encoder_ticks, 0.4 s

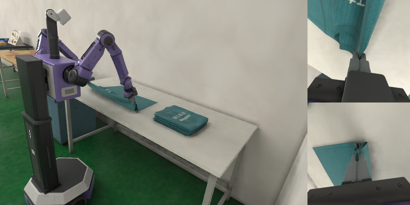R joints 155 15 -12 128 -38 0 -71, 472 -340 90, 43 0 -90, -90 0 -43, 4. L joints 152 44 10 129 -92 -40 -7, 475 278 91, 42 0 -91, -91 0 -42, 5. Torso joints 712. Base. Camera -569 -1343 696, 73 56 -38, 64 -77 9
3814,2223,1908,3503,1613,2044,1238,4,3775,2554,2159,3520,998,1597,1965,5,712,0,0,2048

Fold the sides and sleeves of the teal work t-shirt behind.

3757,2169,1876,3560,1594,2189,1206,0,3748,2594,2123,3580,828,1583,2097,0,712,0,0,2048
